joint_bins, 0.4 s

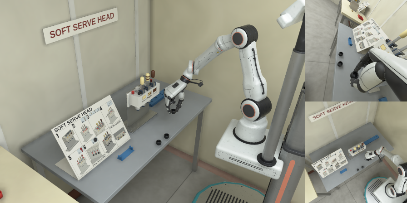R joints 22 18 121 39 54 -130, 534 -47 143, -1 0 -100, 59 81 0, 13, tips 21 43 176, 22 90 178, 9 65 89, -15 61 79, -31 59 72. Torso joints 528. Base. Camera -67 1296 1128, 41 -74 -53, -87 -50 1

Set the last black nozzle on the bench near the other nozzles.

137 160 134 163 110 82 0 128 128 128 128 128 128 128 128 128 128 128 128 128 128 128 128 128 128 128
